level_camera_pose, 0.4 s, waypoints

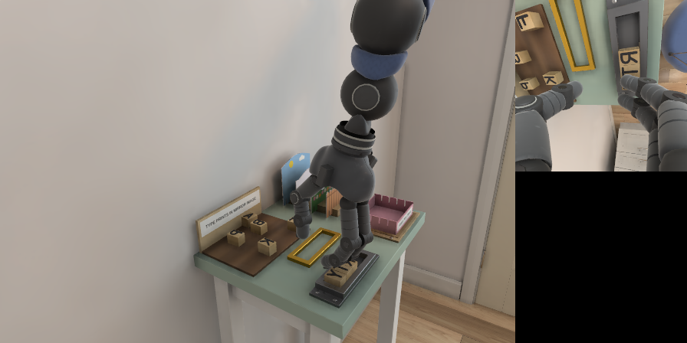R 87 342 539, -24 96 10, 59 23 -77, 52, tips 0 -38 176, 15 37 178, -15 36 178. Camera 409, -2 36 93, 100 5 0
R522585385476596510559523423052t500500500i500500500m500500500

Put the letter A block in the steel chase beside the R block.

R510583403458589520515528405052t500501500
